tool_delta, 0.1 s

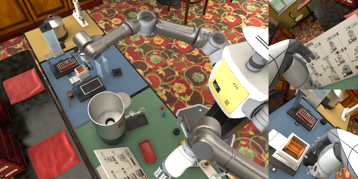R -263 866 704, 25 95 -21, -52 31 79, 30, tips 15 27 134, 25 74 135, 6 74 135, -11 47 60. L 123 742 125, 0 100 0, 73 0 69, 72, tips 11 -7 134, 25 -95 135, 7 -95 135, -11 -43 71. Base. Camera 1076, 0 85 53, 100 0 0

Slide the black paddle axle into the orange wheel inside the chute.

R511500500500501500485t500521494i499490497m500490497r500500500 L500499500500500500499t500500500i500500500m500500500r500500500 B500500500
